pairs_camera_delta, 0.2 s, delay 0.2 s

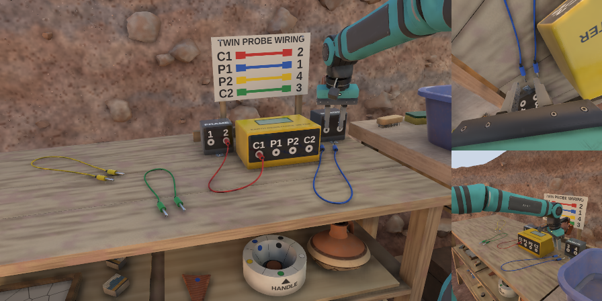R 334 -82 928, 10 85 52, -98 -2 22, 29. Camera 355, -5 -94 -35

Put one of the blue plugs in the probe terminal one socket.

position x=+16 y=+25 z=+13 rotation rx=+0.7 ry=+0.7 rz=+0.7
